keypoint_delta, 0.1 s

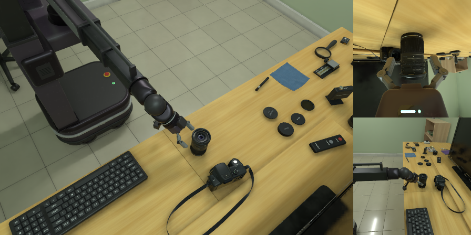R 94 827 475, 67 71 -24, 33 1 94, 70. Camera 889, 4 82 57, 100 -5 0

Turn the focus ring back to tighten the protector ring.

R511501496
